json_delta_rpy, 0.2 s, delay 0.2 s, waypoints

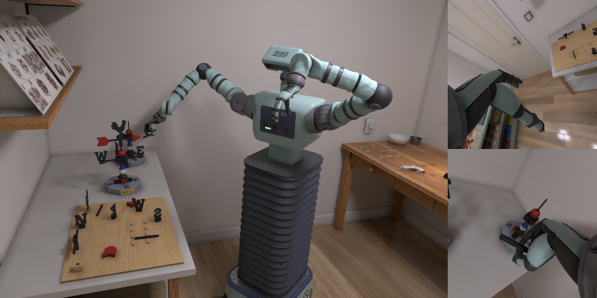R 307 -670 199, 25 2 -97, 2 -100 -1, 0, tips 14 29 90, 16 45 92, 6 37 55. L 421 199 502, 0 0 -100, -100 0 0, 81, tips 13 10 103, 18 -89 104, 3 -90 105. Base. Camera 1492 773 807, -74 -57 -34, -62 78 4

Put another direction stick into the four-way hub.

{"right": {"position": {"x": -48.6, "y": -90.1, "z": -8.0}, "rotation": {"roll": -0.5, "pitch": -1.2, "yaw": -5.5}, "thumb": {"thumb_x": 1.2, "thumb_y": 5.0, "thumb_z": -2.0}, "index": {"index_x": 1.3, "index_y": -5.6, "index_z": -3.0}, "middle": {"middle_x": 0.0, "middle_y": 0.0, "middle_z": -1.1}}, "left": {"position": {"x": -0.4, "y": 0.8, "z": -0.2}, "rotation": {"roll": 0.0, "pitch": -0.2, "yaw": 0.0}}, "base": {"forward": -0.7, "left": 0.1, "turn_left": 0.0}}
